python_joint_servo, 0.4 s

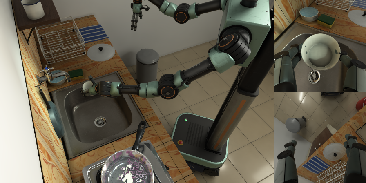R joints 56 0 59 0 -115 -90, 656 -238 1040, 0 0 -100, 0 100 0, 126, tips 0 -75 146, 12 74 147, -12 74 147. L joints 40 15 43 51 -48 35, 760 310 892, 69 -35 -64, -45 -89 0, 76, tips 0 49 146, 12 -46 147, -12 -44 147. Torso joints 772. Camera 208 1015 1866, 22 -61 -76, -94 -34 0
right.servo_j([0.985, 0.000, 1.025, -0.001, -2.008, -1.571])
right.gripper.move(0.126)
right.move_thumb(0.000, -0.075, 0.146)
right.move_index(0.012, 0.074, 0.147)
right.move_middle(-0.012, 0.074, 0.147)
left.servo_j([0.701, 0.270, 0.749, 0.898, -0.838, 0.605])
left.gripper.move(0.076)
left.move_thumb(0.000, 0.049, 0.146)
left.move_index(0.012, -0.046, 0.147)
left.move_middle(-0.012, -0.044, 0.147)
torso.move(0.772)

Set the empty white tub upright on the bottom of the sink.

right.servo_j([0.990, 0.000, 1.024, -0.001, -2.013, -1.571])
left.servo_j([0.699, 0.272, 0.762, 0.891, -0.846, 0.617])
left.gripper.move(0.061)
left.move_thumb(0.000, 0.037, 0.146)
left.move_index(0.012, -0.035, 0.146)
left.move_middle(-0.012, -0.034, 0.147)
torso.move(0.729)
